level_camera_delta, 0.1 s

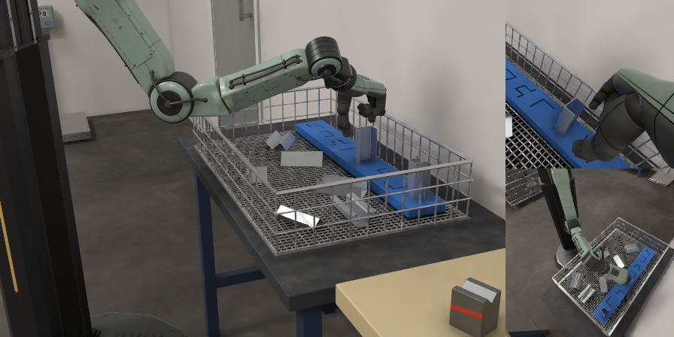R 239 480 1514, 6 96 27, 81 -20 56, 41, tips 19 14 149, 19 98 150, 8 52 89, -13 49 79. Base. Camera 644, -1 36 93, 100 4 0

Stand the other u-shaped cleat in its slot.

R490513478482489485499t500500500i500500500m500500500r500500500 B500500500
